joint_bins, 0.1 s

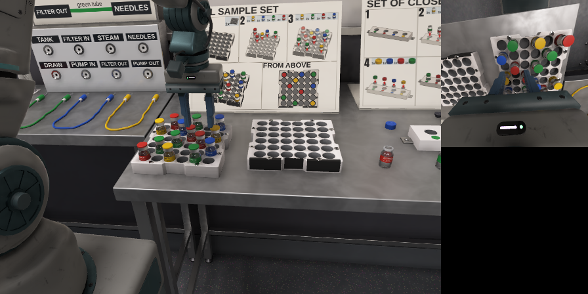R joints 7 25 -10 116 6 40 -21, 490 -115 94, 0 0 -100, -1 100 0, 40. Torso joints 551. Base. Camera -154 -304 426, 84 19 -51, 18 -98 -6

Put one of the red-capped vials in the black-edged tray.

128 130 128 129 129 125 128 93 128 128 128 128
